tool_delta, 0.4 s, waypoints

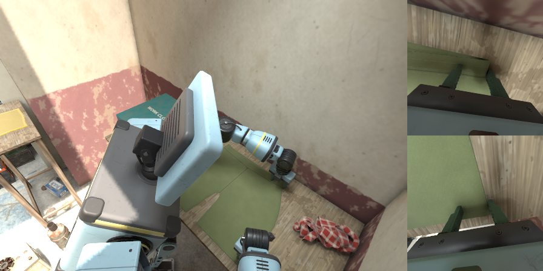R 183 910 293, 1 100 1, 70 0 -71, 58. L 403 909 667, 10 99 12, 69 2 -72, 57. Base. Camera 924, 1 66 75, 100 -2 0

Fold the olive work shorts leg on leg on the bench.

R501500502500500500501 L499498508498499500501 B500500500
